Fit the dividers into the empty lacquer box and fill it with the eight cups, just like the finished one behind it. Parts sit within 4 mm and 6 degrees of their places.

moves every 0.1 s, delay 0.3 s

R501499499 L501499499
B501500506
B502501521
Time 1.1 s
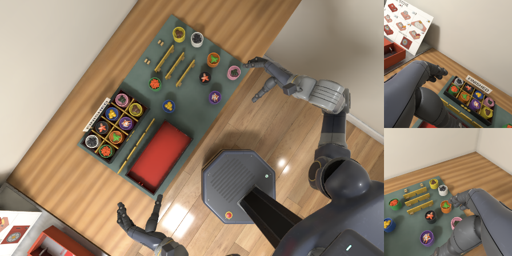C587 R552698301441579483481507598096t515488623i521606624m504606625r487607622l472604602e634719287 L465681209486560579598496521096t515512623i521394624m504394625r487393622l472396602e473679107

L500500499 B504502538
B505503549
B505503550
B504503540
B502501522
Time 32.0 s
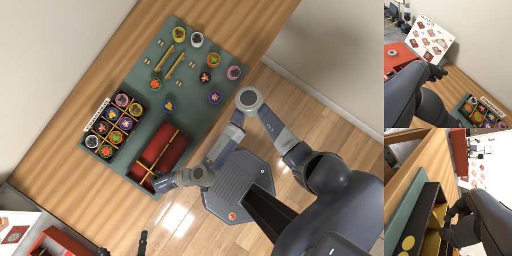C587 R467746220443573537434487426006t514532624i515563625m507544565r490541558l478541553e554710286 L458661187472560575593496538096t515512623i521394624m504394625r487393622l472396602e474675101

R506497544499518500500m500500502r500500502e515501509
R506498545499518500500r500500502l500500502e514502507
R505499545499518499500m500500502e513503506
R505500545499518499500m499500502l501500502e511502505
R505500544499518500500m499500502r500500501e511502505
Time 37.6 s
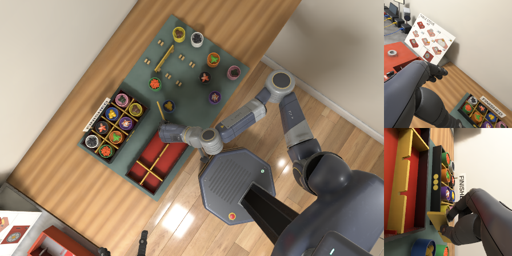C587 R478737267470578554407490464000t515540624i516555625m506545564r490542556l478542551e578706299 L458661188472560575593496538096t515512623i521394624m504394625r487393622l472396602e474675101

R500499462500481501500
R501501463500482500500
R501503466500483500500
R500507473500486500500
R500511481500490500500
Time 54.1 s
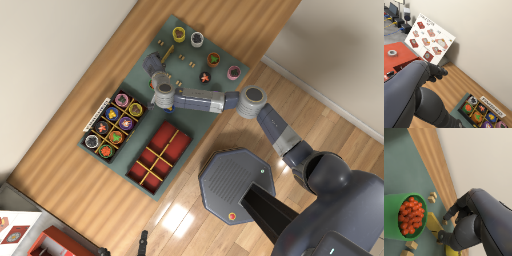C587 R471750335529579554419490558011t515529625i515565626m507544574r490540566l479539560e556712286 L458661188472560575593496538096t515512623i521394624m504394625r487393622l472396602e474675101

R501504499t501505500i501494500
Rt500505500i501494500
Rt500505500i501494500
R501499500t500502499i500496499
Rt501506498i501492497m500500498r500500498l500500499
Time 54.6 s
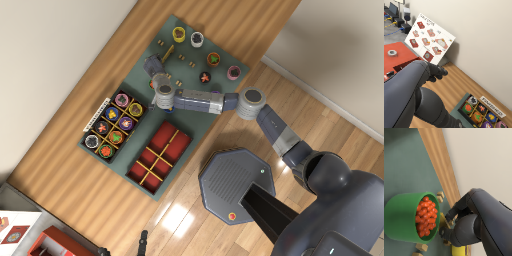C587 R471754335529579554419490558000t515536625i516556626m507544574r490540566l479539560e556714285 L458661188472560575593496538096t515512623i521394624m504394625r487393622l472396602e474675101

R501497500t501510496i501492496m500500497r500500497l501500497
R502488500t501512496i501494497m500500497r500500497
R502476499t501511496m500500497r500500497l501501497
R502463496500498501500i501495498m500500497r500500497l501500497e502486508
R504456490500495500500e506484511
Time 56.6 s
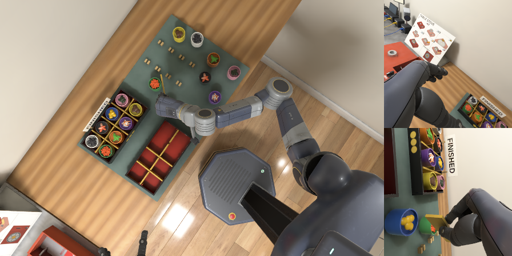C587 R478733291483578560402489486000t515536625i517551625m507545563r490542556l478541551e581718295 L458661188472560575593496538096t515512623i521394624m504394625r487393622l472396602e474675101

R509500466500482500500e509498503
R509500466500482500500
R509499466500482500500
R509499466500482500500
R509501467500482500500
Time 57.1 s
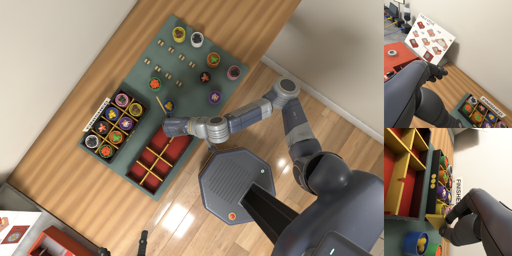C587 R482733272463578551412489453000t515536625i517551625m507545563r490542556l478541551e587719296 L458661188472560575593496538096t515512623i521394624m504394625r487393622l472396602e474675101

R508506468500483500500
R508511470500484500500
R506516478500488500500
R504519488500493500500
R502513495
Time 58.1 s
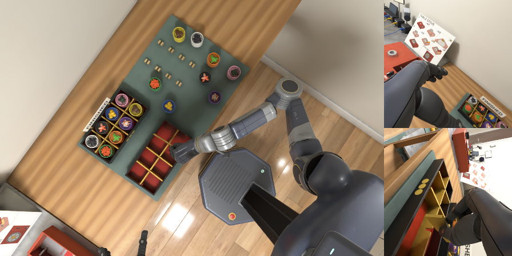C587 R486741246444577531442490419000t515536625i517551625m507545563r490542556l478541551e591721295 L458661188472560575593496538096t515512623i521394624m504394625r487393622l472396602e474675101

R499503498500504494500
R501504500
R502505500
R502505500
R501504500500500501500t503512496i501497498r500501500
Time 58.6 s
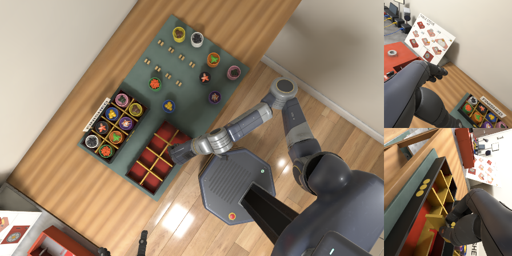C587 R486742246452582533437494422000t515536625i517551625m507545563r490542556l478541551e586719295 L458661188472560575593496538096t515512623i521394624m504394625r487393622l472396602e474675101

R500504500501500502500
R501504500502500503500
R502505499503500504500
R503504498502500504500
R503504498501500503500
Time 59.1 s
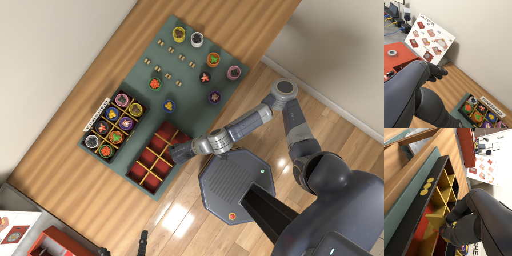C587 R486745246451580533437494422000t516536625i517551626m507545563r490543556l478541551e587721294 L458661188472560575593496538096t515512623i521394624m504394625r487393622l472396602e474675101

R502506499501501501500
R500509499500503500500
R500510499500504499500e498506496
R500509499500503499500
R500508500
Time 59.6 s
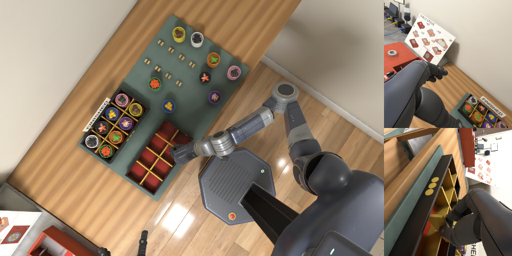C587 R486748246448577537437494423000t516536625i517551626m507545563r490543556l478541551e590725292 L458661188472560575593496538096t515512623i521394624m504394625r487393622l472396602e474675101

R501507500
R501504500
hold
hold
R501499500t501506498i500498499
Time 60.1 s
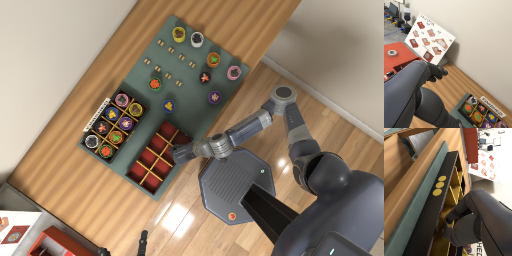C587 R486753246450578538434494425000t516536625i517551626m507545563r490543556l478541551e590728290 L458661188472560575593496538096t515512623i521394624m504394625r487393622l472396602e474675101

Rt501500500i500501500
Rt500499500i500502501
R501496500t500498500i499503501
R501486501t500497499i499505501
R502476504498502500500t500493499i498512500m500499503r500499502l500499501
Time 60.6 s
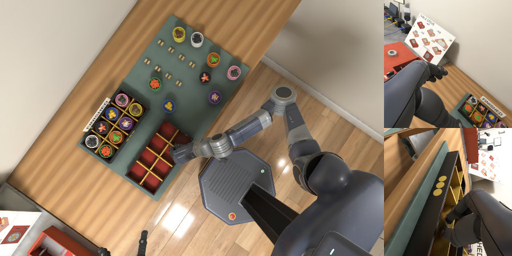C587 R486753246450578538434494425000t516535625i517551625m507545563r490543556l478541551e590728290 L458661188472560575593496538096t515512623i521394624m504394625r487393622l472396602e474675101

R504471515494506500500t500486500i498520501m500499507r500499504l501497503
R506473527490509500500t500480500i499523499m500498507l500498505
R507482535487511500500t500478500i500522499m500500504r500499506l500499503
R508492538486512500500t499487500m500501503r500499505l500500502
R508498539485513500500t500496500m500500504r500499505l501500502e526504497
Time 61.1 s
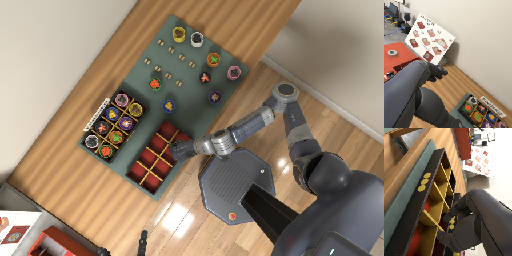C587 R487743250452580536430490430017t515524624i515567627m507544568r490542559l479539553e589725292 L458661187472560575593496538096t515512623i521394624m504394625r487393622l472396602e474675101

R508499538486513499500r500500502
R508499538486513499500t500501500r500500501l501500502
R508500538486513499500r500500501l500500502
R508499538486513500500
R508499538486513500500
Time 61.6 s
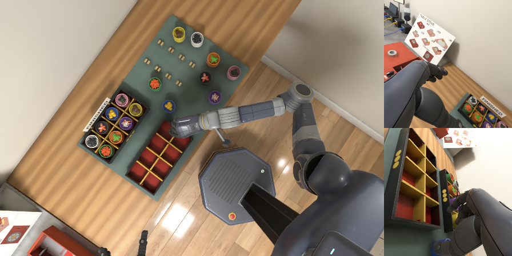C587 R491740270459588524416474453040t515509625i515585626m507543574r490541565l479539557e603726292 L458661188472560575593496538096t515512623i521394624m504394625r487393622l472396602e474675101

R508499538486513499500l500500501e509500498
R508499538486512499500e507498500
R508499538486512500500e506499500
R508500538486513500500
R508500538487513499500
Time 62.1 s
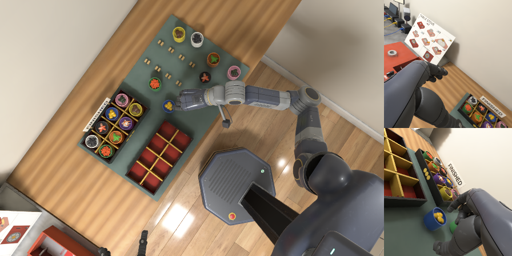C587 R496740290464593508408466483040t515509625i515585626m507543574r490540566l478539559e610728289 L458661188472560575593496538096t515512623i521394624m504394625r487393622l472396602e474675101

R508500538486513499500
R508499538486513500500
R508499537486513500500e499494504
R508500537486512499500e498491506
R509500538487513499500e495491507
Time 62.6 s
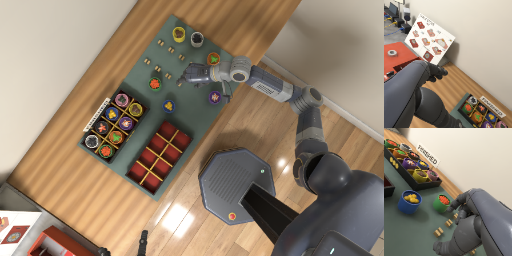C587 R500740311464593491407466515040t515509625i515585626m507543574r490540566l478539560e612728289 L458661188472560575593496538096t515512623i521394624m504394625r487393622l472396602e474675101

R509500537487513499500e494492506
R508499537486513500500e492491507
R508500537486513500500e491490508
R509500538486513499500
R509500537486512499500
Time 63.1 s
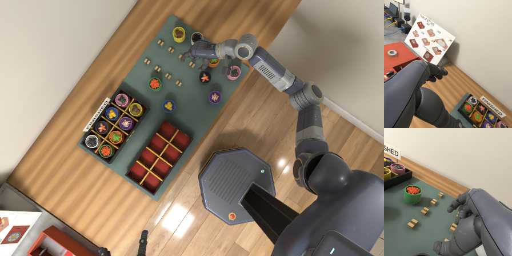C587 R505740331461589476414475545040t515509625i515585626m507543574r490540566l478539560e610724292 L458661188472560575593496538096t515512623i521394624m504394625r487393622l472396602e474675101

R509501537487512500500
R508503536487513500500
R508507534487512499500
R506513525491509499500
R504517515495506500500
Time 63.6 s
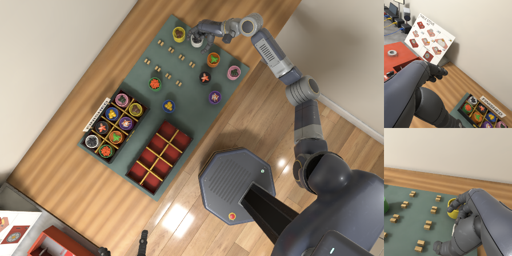C587 R509741352454580463428490569040t515509625i515585626m507543574r490540566l478539560e604718296 L458661188472560575593496538096t515512623i521394624m504394625r487393622l472396602e474675101

R503513506498503500500
hold
hold
hold
hold
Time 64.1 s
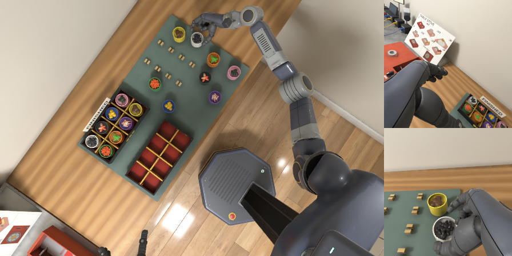C587 R511747361449575458437500577040t515509625i515585626m507543574r490540566l478539560e597715298 L458661188472560575593496538096t515512623i521394624m504394625r487393622l472396602e474675101

hold
R500499499
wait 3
R500506499t500504500i500496500
R500511499
R500510498t500504500i500496500
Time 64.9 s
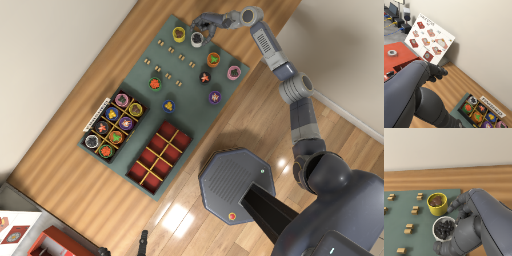C587 R511747361449576458437500577040t515509625i515585626m507543574r490540566l478539560e597715298 L458661188472560575593496538096t515512623i521394624m504394625r487393622l472396602e474675101

R501504499t500503500i500495500
Rt500503500i500495500
Rt500504500i500495500
Rt500500499i500498500
R500497499t500504499i500495499r500500499l501500499
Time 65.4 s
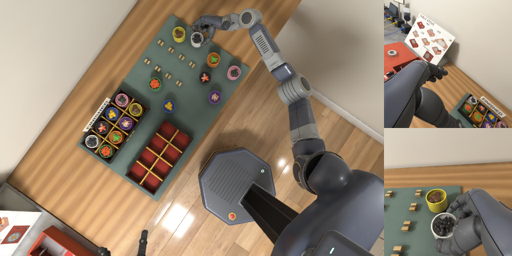C587 R511751361449576459437500577033t515513625i515579626m507543574r490540566l478539560e596716297 L458661188472560575593496538096t515512623i521394624m504394625r487393622l472396602e474675101

R500487499t501509499i501490498m500500497r500500497l501501498e503492503
R500475497t501512499i501488498l501500497
R497464489500501500500i501490498m500500497r500500497l501500497
R492462477500502500500t501513499i501489499m500500497r500500497l501500497
R487471464500504500500m500500497r500500497
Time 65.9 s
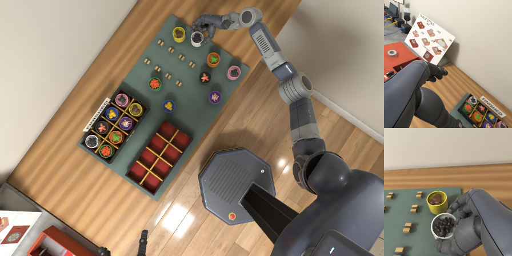C587 R511748361449576459437500577031t515514624i515576625m507543572r490540565l479539558e597715298 L458661188472560575593496538096t515512623i521394624m504394625r487393622l472396602e474675101

R482485453500505500500m500500497r500500497l500500498e520508495
R479494449500505500500e516509494
R479497448499505500500i501487498m500500497r500501497l500500498e509508495
R479498448499505501500e504507496
R479498448500505501500m500500497r500501498l500501498e500506497
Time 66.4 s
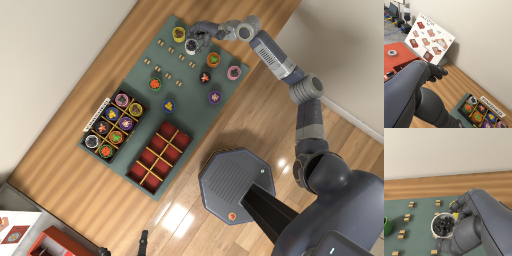C587 R504734344447576462442500581030t515515624i515576626m507543568r490540560l479539554e606715297 L458661188472560575593496538096t515512623i521394624m504394625r487393622l472396602e474675101

R480499447500505500500e494506498
R479499448499505500500m500501498r500501498l500501499e488506499
R479499449499505500500e482507499
R480499449499505500500e477507498
R480499449500505500500m500501499r499501499l500501500e473507498
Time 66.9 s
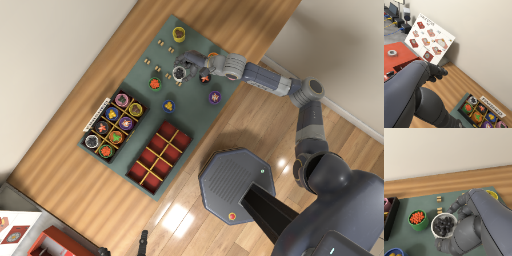C587 R492734317444576468450500587030t515515624i515576626m507543564r490541557l479540552e609719295 L458661188472560575593496538096t515512623i521394624m504394625r487393622l472396602e474675101

R480499449500505500500e468506497
R479499449500505500500e463505496
R479499449500505500500e459503494
R480500448500505500500e457501491
R480499449500505501500e455499488
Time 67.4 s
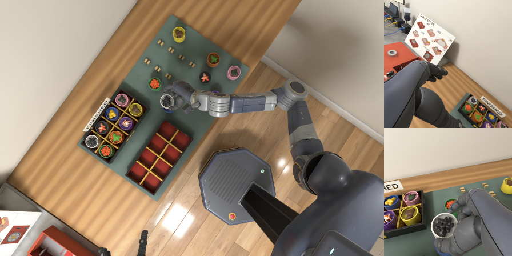C587 R479734290441576473458500591031t515515624i515576626m507545562r490543556l478541551e596723294 L458661188472560575593496538096t515512623i521394624m504394625r487393622l472396602e474675101

R480499449500506501500e452497484
R480499450500506500500e450496480
R480499449500505500500e451494476
R480499449500505500500e452493472
R480499449500505500500e454492467
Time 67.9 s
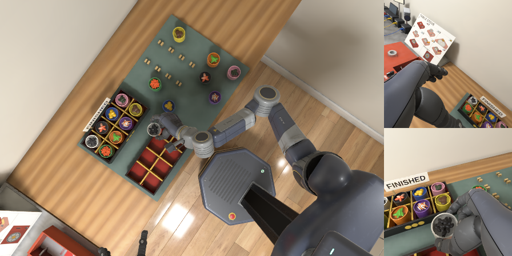C587 R467734262438576479468500595031t515515624i515576626m507545562r490543556l478541551e572723289 L458661188472560575593496538096t515512623i521394624m504394625r487393622l472396602e474675101

R480499449500505500500e457491463
R481500450500505500500e461490460
R482502453500504501500e468492460
R487506464500503501500e479496468
R492509477500502500500e488499478
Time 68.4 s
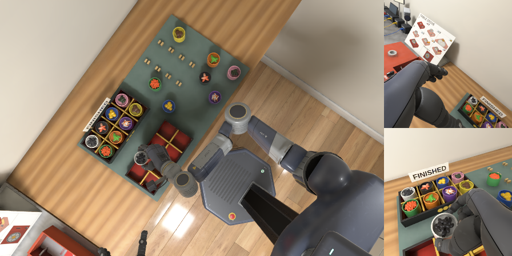C587 R455734235436576486477500597031t515515624i515576626m507545562r490543556l478541551e546719273 L458661187472560575592496538096t515512623i521394624m504394625r487393622l472396602e474675101

R497506489499501500500e495500489
hold
hold
Rt500512499
hold
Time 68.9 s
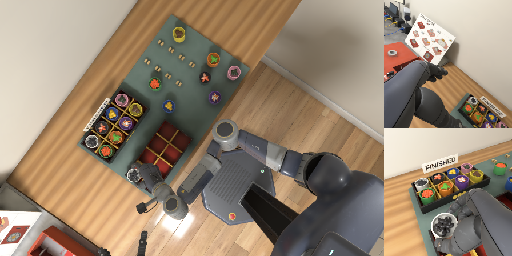C587 R448737221436576488482500598031t515515624i515576626m507545562r490543556l478541551e535717258 L458661187472560575593496538096t515512623i521394624m504394625r487393622l472396602e474674102

hold
R502500501
hold
hold
hold
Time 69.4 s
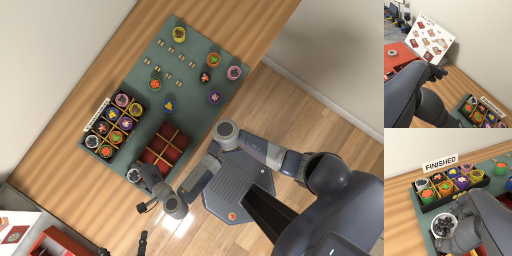C587 R449737221436576488482500598031t514515625i515576626m507545562r490543556l478541551e535717258 L458661187472560575593496538096t515512623i521394624m504394625r487393622l472396602e474674101

R502507501500500501500
R502516501500500502500
R502521501
R502521501
R502518501
R502514500e502504500
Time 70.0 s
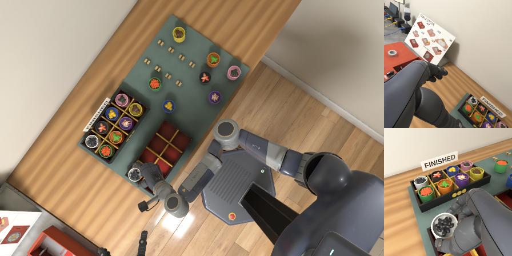C587 R449741221435575488482500598031t514515625i515576626m507545562r490543556l478541551e536719258 L458661187472560575593496538096t515512623i521394624m504394625r487393622l472396602e474674101

R501507500
hold
hold
hold
Rt500506499i501494499
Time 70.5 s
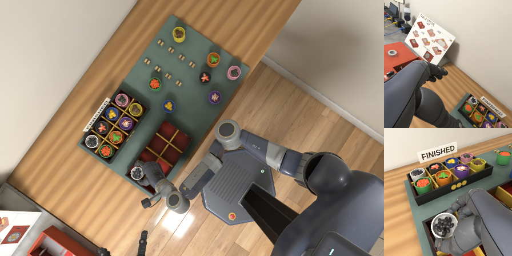C587 R449749221434574488482500598031t514515625i515576626m507545562r490543556l478541551e538723258 L458661187472560575593496538096t515512623i521394624m504394625r487393622l472396602e474675101

Rt499500500i500500501
R501499500t500499500i500502500
R502497500t500497500i500503500
R502488502t500496500i500503499
R502479507t500494500i500507500m500499503r500499502l500499502
R505478523500498500500t500497500m500499506r501497503l501497503
R508482539500497500500i500503500r500498506l501498505e517496533
R510490549499496500500m500500506r500499504e525499538
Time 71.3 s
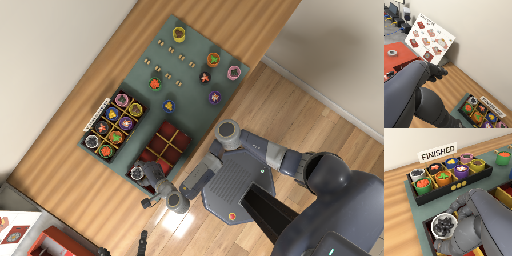C587 R449748222434575488482500598036t514511625i515580626m507545562r490543556l478541551e538722259 L458661187472560575593496538096t515512623i521394624m504394625r487393622l472396602e474675101

R510496552500496500500m500500506l501500503e530503536
R510499552500496500500r500500502l500500502e533504532
R510499551500496500500m500500503r500500502e534503529
R511499552500496500500r500500502l500500502e535502526
R511499552500496500500r500500502e534501523
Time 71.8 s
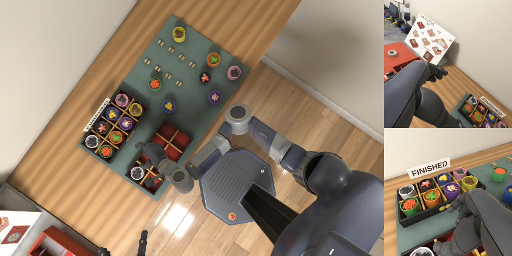C587 R453740242435575484477500597041t514508624i515584626m507544571r490540562l479539556e548722274 L458661188472560575593496538096t515512623i521394624m504394625r487393622l472396602e474675102

R510499552500496500500r500500502l501500502e533499520
R510500552501496500500r500500502e531498517
R510499552501496500500e529497515
R510499552500496499500e526495513
R510499552500497499500e523493511
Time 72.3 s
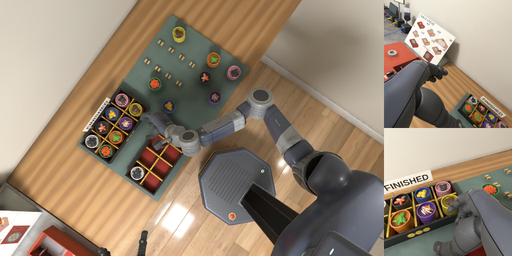C587 R458740270437575479469501595041t514508625i515584626m507544574r490540565l479539559e568722288 L458661187472560575593496538096t515512623i521394624m504394625r487393622l472396602e474675101

R510500551500497500500e521492510
R510504550500496500500e518493508
R509508546500497500500e514495505
R507513533500498500500e509499502
R505515518
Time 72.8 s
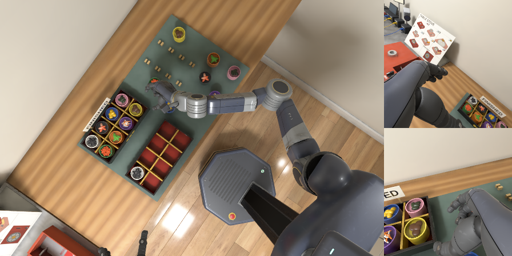C587 R464740298440576475462500593041t514508625i515584626m507544574r490540566l479539560e582719294 L458661188472560575593496538096t515512623i521394624m504394625r487393622l472396602e474675101

R502510507501499500500
R501503501
hold
hold
hold
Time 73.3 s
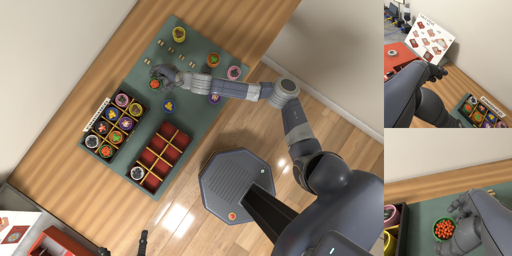C587 R467746313441576473458500591041t514508625i515584626m507544574r490540566l479539560e587719295 L458661188472560575593496538096t515512623i521394624m504394625r487393622l472396602e474675101

hold
R500500499
R500499498
hold
R501499499
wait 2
